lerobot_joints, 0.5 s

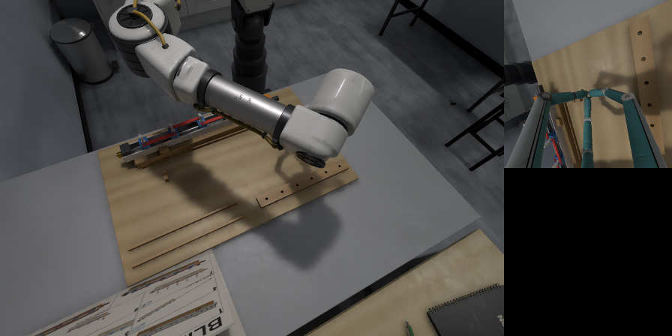R joints 91 36 -86 71 -75 103 -98, 550 -135 65, -40 13 -91, 63 -67 -38, 6, tips 0 -8 198, 8 4 199, -9 4 199. Torso joints 250. Base. Camera 850 -419 607, -43 23 -87, 43 90 3
{"j1.pos": 90.9, "j2.pos": 35.7, "j3.pos": -85.9, "j4.pos": 71.0, "j5.pos": -75.1, "j6.pos": 102.9, "j7.pos": -98.2, "grip.pos": 3, "thumb_x.pos": 0.0, "thumb_y.pos": -7.8, "thumb_z.pos": 198.0, "index_x.pos": 8.5, "index_y.pos": 4.2, "index_z.pos": 198.9, "middle_x.pos": -9.3, "middle_y.pos": 4.4, "middle_z.pos": 198.7, "t1.pos": 250.1, "forward.pos": 0.0, "left.pos": 0.0, "turn_left.pos": 0.0}

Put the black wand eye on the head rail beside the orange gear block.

{"j1.pos": 89.3, "j2.pos": 43.9, "j3.pos": -86.5, "j4.pos": 78.0, "j5.pos": -64.9, "j6.pos": 97.9, "j7.pos": -53.4, "grip.pos": 0, "thumb_x.pos": 0.0, "thumb_y.pos": -2.7, "thumb_z.pos": 196.3, "index_x.pos": -1.3, "index_y.pos": -0.5, "index_z.pos": 194.7, "middle_x.pos": 0.2, "middle_y.pos": 0.0, "middle_z.pos": 195.2, "t1.pos": 249.3, "forward.pos": -0.1, "left.pos": 0.0, "turn_left.pos": 0.0}
